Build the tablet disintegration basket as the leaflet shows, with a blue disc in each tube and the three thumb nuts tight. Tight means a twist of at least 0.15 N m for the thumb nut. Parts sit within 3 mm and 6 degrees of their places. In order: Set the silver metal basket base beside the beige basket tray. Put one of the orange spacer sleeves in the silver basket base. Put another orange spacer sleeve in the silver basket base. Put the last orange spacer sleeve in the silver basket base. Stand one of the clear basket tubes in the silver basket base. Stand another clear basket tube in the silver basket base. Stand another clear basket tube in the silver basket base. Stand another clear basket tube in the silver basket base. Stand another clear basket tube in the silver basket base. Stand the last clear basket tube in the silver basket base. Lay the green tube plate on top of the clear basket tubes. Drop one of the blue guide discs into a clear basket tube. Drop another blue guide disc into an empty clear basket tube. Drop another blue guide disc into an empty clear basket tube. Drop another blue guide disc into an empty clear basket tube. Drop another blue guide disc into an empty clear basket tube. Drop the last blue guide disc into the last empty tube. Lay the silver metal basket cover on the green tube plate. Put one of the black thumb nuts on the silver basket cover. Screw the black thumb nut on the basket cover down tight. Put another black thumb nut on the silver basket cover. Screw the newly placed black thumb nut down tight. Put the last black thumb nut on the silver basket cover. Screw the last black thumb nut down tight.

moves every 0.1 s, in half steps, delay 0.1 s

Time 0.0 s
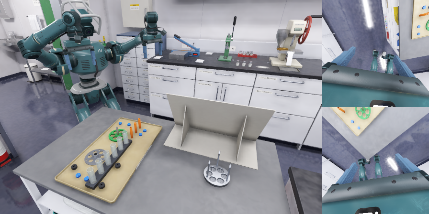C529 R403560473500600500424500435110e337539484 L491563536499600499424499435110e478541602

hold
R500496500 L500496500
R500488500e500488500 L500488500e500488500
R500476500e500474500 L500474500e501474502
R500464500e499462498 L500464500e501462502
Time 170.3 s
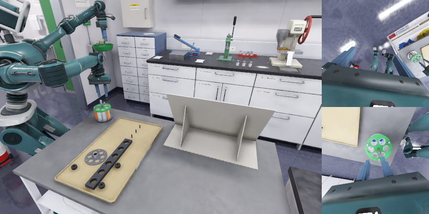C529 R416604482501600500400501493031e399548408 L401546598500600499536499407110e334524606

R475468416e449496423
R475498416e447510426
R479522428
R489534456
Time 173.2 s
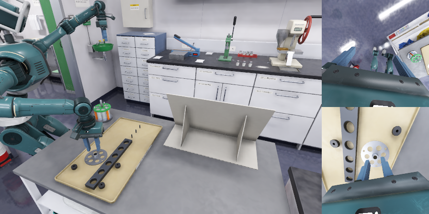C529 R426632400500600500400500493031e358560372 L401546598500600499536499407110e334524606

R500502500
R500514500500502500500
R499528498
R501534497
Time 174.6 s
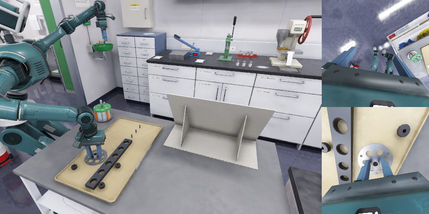C529 R426642400500600500400500494031e361560374 L401546598500600499536499407110e334524606

hold
hold
hold
R500492500500500500490
R500476500
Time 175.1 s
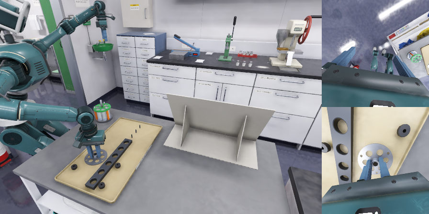C529 R426642400500600500400500494021e361560374 L401546598500600499536499407110e334524606

R498452510
R497430529
R493424553
R489434575
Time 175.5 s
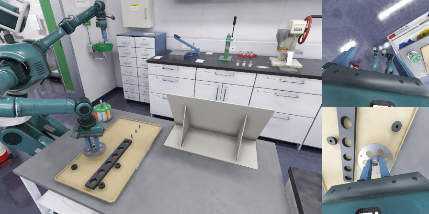C529 R426631404500600500400500494021e359559373 L401546598500600499536499407110e334524606

R488446591
R485454598
R486458599
R485462602
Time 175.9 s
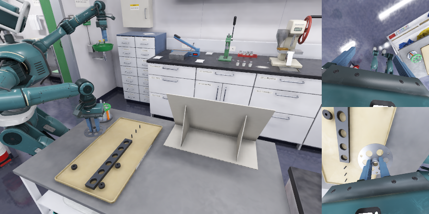C529 R422620423500600500400500494021e363559374 L401546598500600499536499407110e334524606

R486464604e558482531 Le498500501
R486466604
R485468602
R483474603
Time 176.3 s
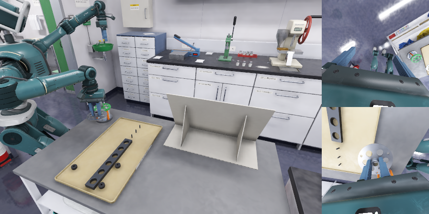C529 R419611448500600500400500494021e379554384 L401546598500600499536499407110e334524606

R484474605
R484476605500502500500
R484480605e562474574
R487484601e556472579
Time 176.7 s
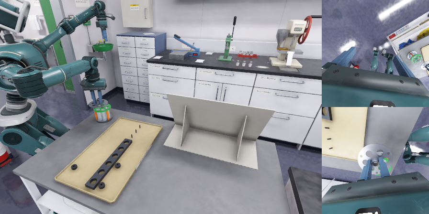C529 R415607467500600499400500495021e390551394 L401546598500600499536499407110e334524606

R489494580
R492512547
R497518520
hold
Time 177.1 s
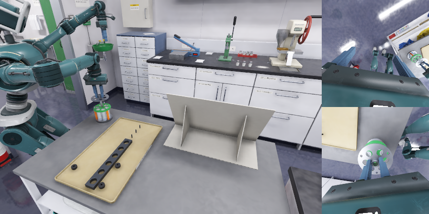C529 R413608481500600499400500495021e399548407 L401546598500600499536499407110e334524606

hold
hold
R500508500
R500518500
R499522498
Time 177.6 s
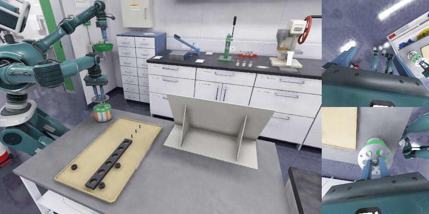C529 R413609482500600500400500495021e399549408 L401546598500600499536499407110e334524606

R500520500
R500526500
R500532500
R500530500
